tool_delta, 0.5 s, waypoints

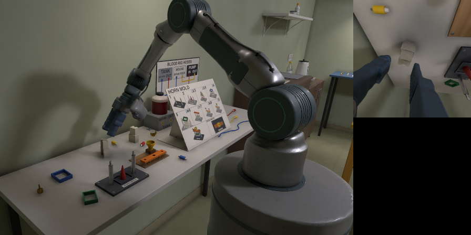R -251 433 1019, -41 86 -30, 57 -1 -82, 44. Base. Camera 542, 2 33 94, 100 -5 0

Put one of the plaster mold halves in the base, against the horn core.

R516496551501501500500 B500500500
